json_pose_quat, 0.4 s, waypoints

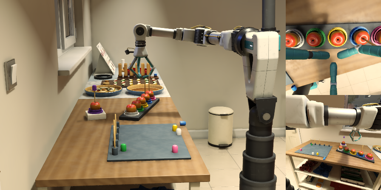R 512 -566 972, 0 0 -100, -77 -64 0, 18, tips 0 -15 168, 14 8 167, -13 8 167. Base. Camera 571 1596 1379, -3 -98 -22, -100 3 -1
{"arm": {"position": [0.512, -0.566, 0.972], "rotation": [0.002, 0.906, -0.423, 0.002], "gripper": 0.018, "thumb": [0.000, -0.015, 0.168], "index": [0.014, 0.008, 0.167], "middle": [-0.013, 0.008, 0.167]}, "base": [0.000, 0.000, 0.000]}

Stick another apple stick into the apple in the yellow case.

{"arm": {"position": [0.553, -0.398, 0.972], "rotation": [-0.001, 0.906, -0.423, -0.001], "index": [0.013, 0.007, 0.167], "middle": [-0.014, 0.008, 0.167]}}
